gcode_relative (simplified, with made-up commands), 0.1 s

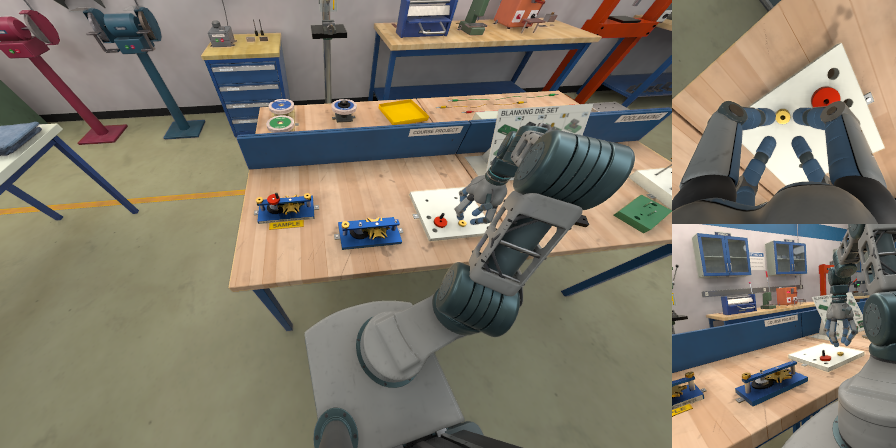R 369 -424 82, 0 1 -100, 100 4 0, 38, tips 0 -29 157, 29 0 158, 0 29 157, -29 0 158. Base. Camera 12 144 683, 58 -15 -80, -25 -97 0

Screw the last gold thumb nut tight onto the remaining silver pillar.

G91 G1 X-0.2 Y-0.7 Z-1.1 A0.0 B0.0 C0.0 S38.8
